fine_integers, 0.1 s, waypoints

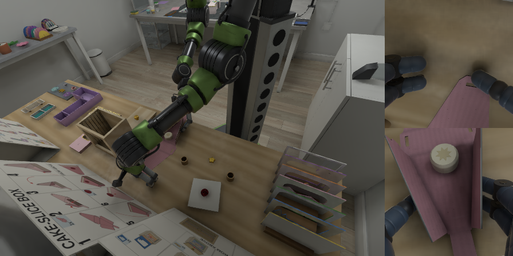R 373 98 24, 63 31 -71, 43 -90 0, 58, tips 0 -37 146, 12 39 147, -12 37 147. L 582 270 4, -7 8 -99, 59 -80 -10, 46, tips 0 32 129, 12 -31 130, -12 -31 130. Base. Camera 496 638 593, -23 -63 -74, -89 45 -10
37343,9772,2405,-26868,-6093,-11064,5849,0,-3736,14566,1151,3895,14691,-1151,3749,14671,58208,26960,427,-28911,-9557,650,4560,0,3195,12928,1152,-3078,13030,-1152,-3071,13005,0,0,0

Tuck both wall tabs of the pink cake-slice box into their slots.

37388,9791,2404,-26858,-6088,-11084,5705,0,-3713,14560,1152,3740,14675,-1152,3781,14670,57974,26785,1985,-28966,-9413,836,4574,0,3287,12973,1151,-3102,13039,-1152,-2997,13035,-13,-22,-4
